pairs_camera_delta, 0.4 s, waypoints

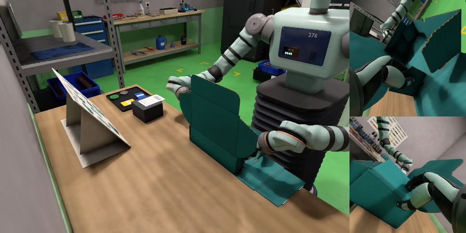R 108 1 886, 33 94 -6, 36 -19 -92, 39, tips 13 15 105, 18 67 105, 4 65 105. L 230 141 736, -19 81 55, 60 54 -59, 0, tips 14 -34 103, 18 -43 105, 3 -42 104. Base. Camera 1355, -4 -85 -52

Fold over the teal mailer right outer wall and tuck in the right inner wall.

R: position x=+8 y=+9 z=-4 rotation rx=+4.1 ry=-2.0 rz=+1.4 grip=-11 thumb thumb_x=+0 thumb_y=+5 thumb_z=+0 index index_x=+0 index_y=-6 index_z=+0 middle middle_x=+0 middle_y=-6 middle_z=+0 | L: position x=+1 y=+8 z=+5 rotation rx=+0.1 ry=+0.4 rz=-0.4 thumb thumb_x=+3 thumb_y=-23 thumb_z=-12 index index_x=-2 index_y=+19 index_z=-11 middle middle_x=+1 middle_y=+7 middle_z=-4 | base forward=+0 left=+0 turn_left=+0.0
